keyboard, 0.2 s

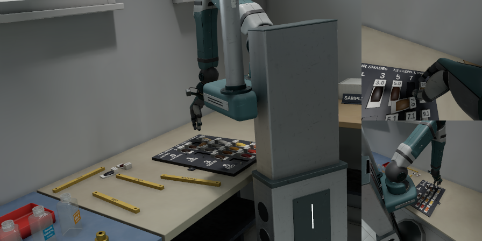R 13 498 1697, -7 98 -21, -32 17 93, 15, tips 15 26 124, 15 68 125, 7 44 74. Base. Camera 582, -3 26 96, 99 11 0

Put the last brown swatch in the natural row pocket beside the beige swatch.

> d11 f2 s8 i1 e12 j8
